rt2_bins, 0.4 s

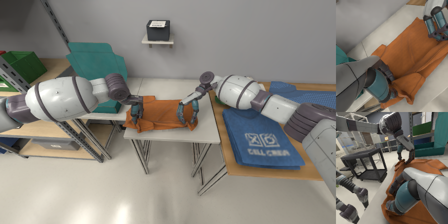R 646 -112 34, -69 0 -72, 0 100 1, 25, tips 22 35 154, 30 81 155, 6 80 154. L 657 174 37, -30 6 -95, -93 19 31, 25, tips 21 -36 153, 30 -81 154, 6 -81 154. Base. Head 0 48. Camera 217 0 584, 67 0 -74, 0 -100 0

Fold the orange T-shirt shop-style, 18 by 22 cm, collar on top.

0 132 128 134 128 125 128 193 128 127 128 128 129 128 128 129 128 129 128 135 128 123 123 193 128 129 128 128 127 128 128 127 128 128 128 128 128 128
